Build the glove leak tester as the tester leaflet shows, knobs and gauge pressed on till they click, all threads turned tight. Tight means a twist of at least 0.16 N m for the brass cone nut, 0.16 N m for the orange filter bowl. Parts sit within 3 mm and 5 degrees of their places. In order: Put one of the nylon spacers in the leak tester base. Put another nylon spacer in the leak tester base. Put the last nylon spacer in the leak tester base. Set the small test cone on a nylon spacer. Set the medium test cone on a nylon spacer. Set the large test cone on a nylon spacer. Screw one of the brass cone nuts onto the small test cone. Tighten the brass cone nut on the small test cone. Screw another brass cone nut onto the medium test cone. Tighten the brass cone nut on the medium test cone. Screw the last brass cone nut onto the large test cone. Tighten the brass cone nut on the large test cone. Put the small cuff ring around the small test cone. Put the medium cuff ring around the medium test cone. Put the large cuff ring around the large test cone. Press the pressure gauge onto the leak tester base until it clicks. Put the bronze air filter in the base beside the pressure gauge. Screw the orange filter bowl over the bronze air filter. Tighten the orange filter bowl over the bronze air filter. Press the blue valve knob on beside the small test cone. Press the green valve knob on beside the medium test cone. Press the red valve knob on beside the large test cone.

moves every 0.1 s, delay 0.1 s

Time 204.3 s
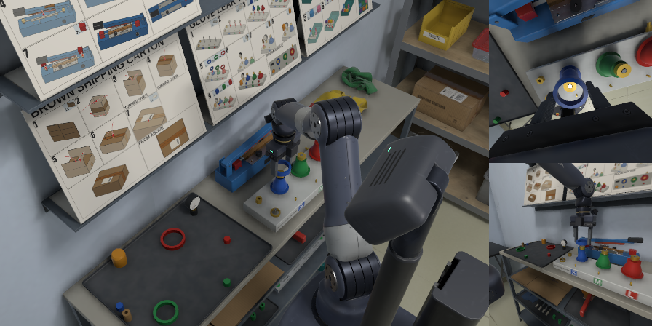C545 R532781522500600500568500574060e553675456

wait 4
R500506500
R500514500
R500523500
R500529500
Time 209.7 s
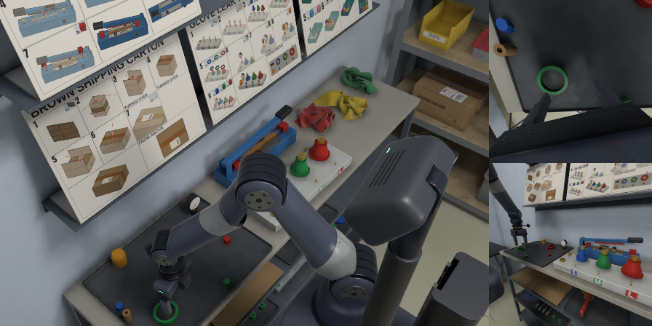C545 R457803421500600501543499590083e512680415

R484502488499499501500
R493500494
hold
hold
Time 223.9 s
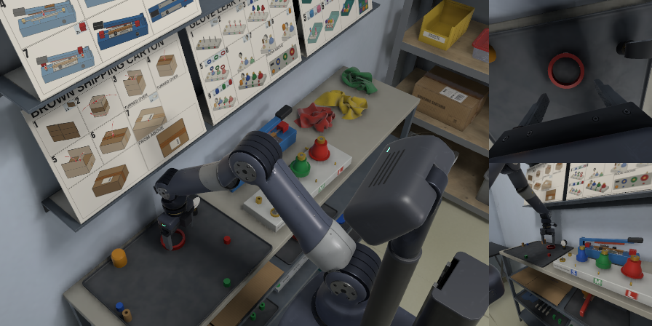C545 R454804473500600500553500585090e509690441

R490517507
R490517507
R492514506
R493511505
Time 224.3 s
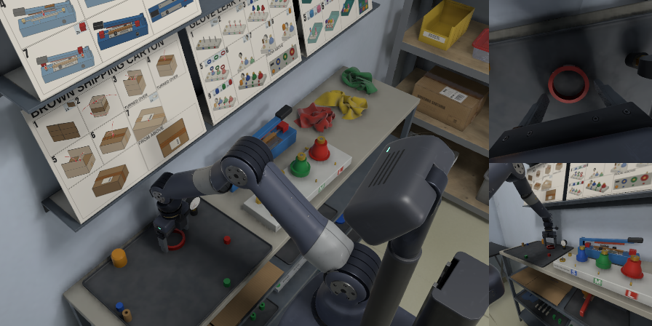C545 R449811476500600500553500585090e505696444

hold
R500501500
hold
R501499500500500500475
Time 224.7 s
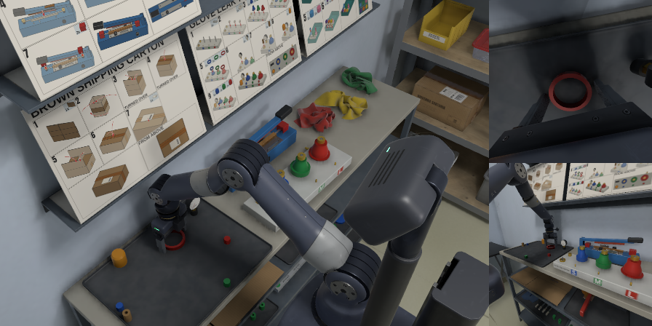C545 R447814477500600500553500585090e503699445

hold
hold
hold
hold
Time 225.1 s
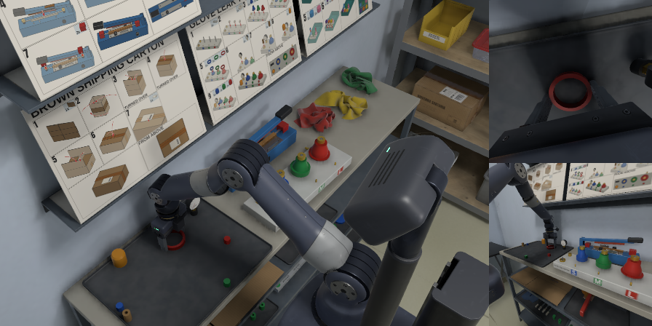C545 R447814477500600500553500585074e503699445

hold
R501499500500500500491
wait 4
R506494502
R513489505
R526488511500501501500
R539489517
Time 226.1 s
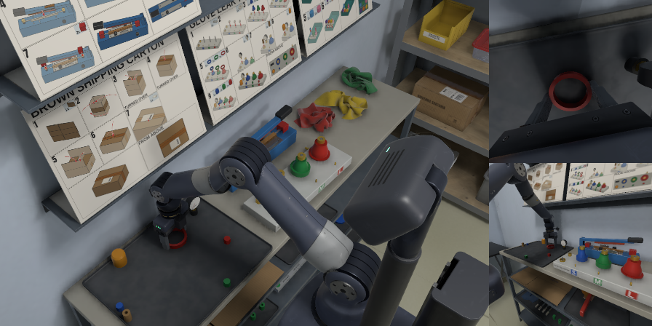C545 R450811478500600500553500585073e505697446

R546487521500501500500
R548484523500502499500
R547482524
R545480524500501500500
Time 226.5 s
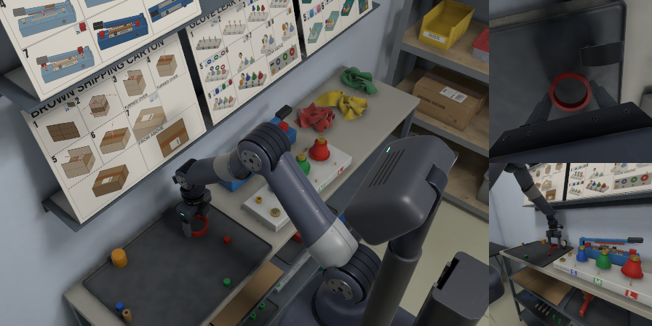C545 R468806487500600500555500584073e516689449

R544478524500501500500
R544477524500502499500
R544476524
R543476524500501500500
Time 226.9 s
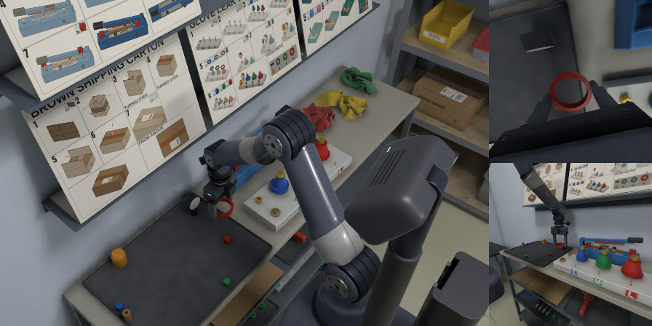C545 R485798496499600500556501583073e529681452

R542477525500502500500
R542477524
R543477524
R543477525501501499500
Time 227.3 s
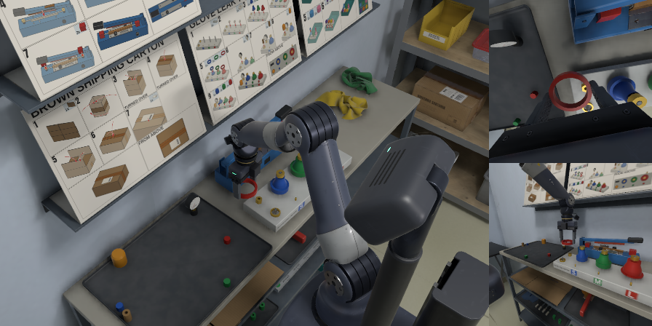C545 R503788507500600499558501581073e541676452

R544477526501502500500
R543478525500502500500
R543482527
R542487531500502499500
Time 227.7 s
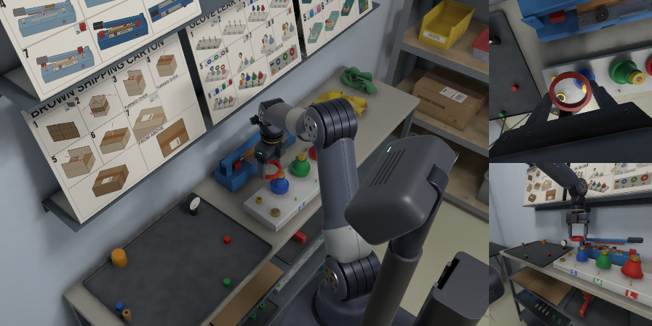C545 R525777520499600500560500580073e551674453

R542494534
R540500535
R538505537501502500500
R537508539
